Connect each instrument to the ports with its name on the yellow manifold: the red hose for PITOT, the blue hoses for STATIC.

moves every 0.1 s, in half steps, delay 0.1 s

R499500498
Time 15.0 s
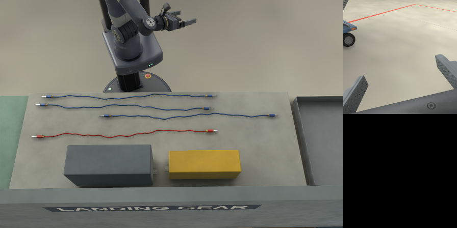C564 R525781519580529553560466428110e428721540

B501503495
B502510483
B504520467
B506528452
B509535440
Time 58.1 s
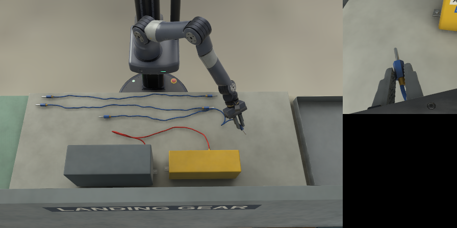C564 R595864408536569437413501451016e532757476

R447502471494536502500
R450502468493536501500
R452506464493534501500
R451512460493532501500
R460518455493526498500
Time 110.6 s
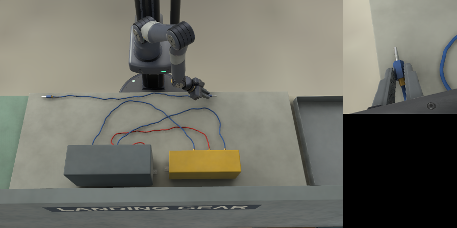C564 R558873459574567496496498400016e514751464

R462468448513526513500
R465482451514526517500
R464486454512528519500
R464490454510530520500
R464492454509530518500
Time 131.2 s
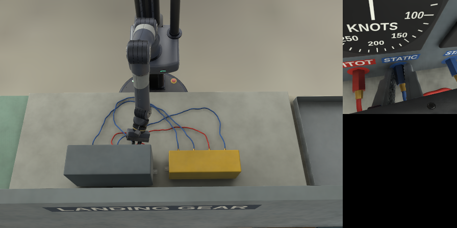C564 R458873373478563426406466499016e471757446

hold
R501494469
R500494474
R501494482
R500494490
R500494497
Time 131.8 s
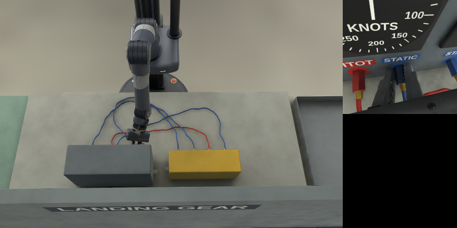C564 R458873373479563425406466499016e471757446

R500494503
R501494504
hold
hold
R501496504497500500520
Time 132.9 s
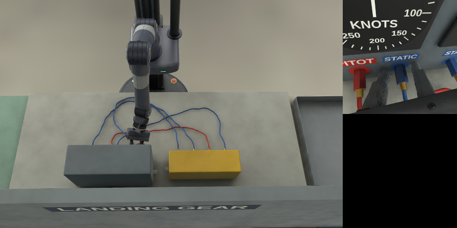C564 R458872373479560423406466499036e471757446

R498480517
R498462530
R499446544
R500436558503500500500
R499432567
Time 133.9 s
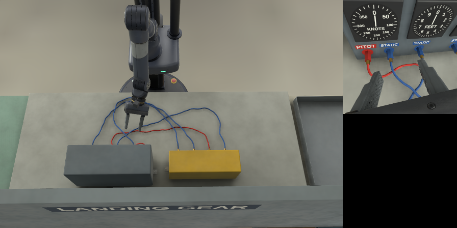C564 R457847399479561423406466499062e470733471

R497476532
R499486518
hold
hold
hold
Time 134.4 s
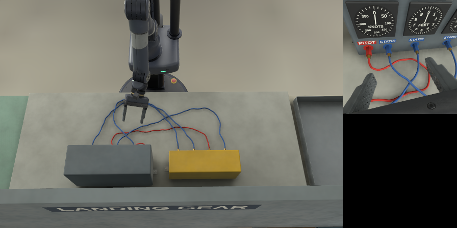C564 R457843405479561424406466499080e470728479

hold
hold
hold
hold
hold
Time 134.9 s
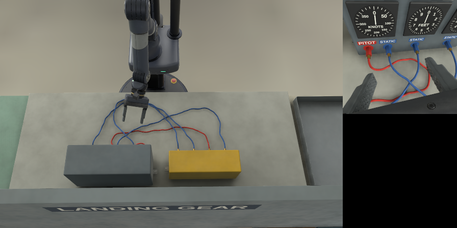C564 R457843405479561424406466499080e470728479

hold
hold
hold
hold
hold
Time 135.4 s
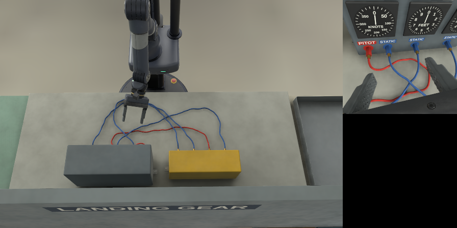C564 R457843405479561424406466499080e470728479

done
